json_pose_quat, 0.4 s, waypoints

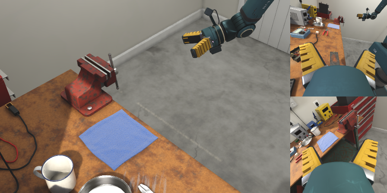R 215 -676 1104, 80 -52 -30, -59 -78 -22, 87. L 519 73 1089, -5 -99 -11, -100 4 5, 87. Camera 981 -98 1756, -51 -53 -68, -71 71 -1
{"right": {"position": [0.215, -0.676, 1.104], "rotation": [0.101, 0.741, -0.320, 0.582], "gripper": 0.087}, "left": {"position": [0.519, 0.073, 1.089], "rotation": [0.493, 0.527, -0.529, 0.448], "gripper": 0.087}}

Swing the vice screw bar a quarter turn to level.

{"right": {"position": [0.240, -0.808, 1.062], "rotation": [0.205, 0.676, -0.518, 0.482]}}
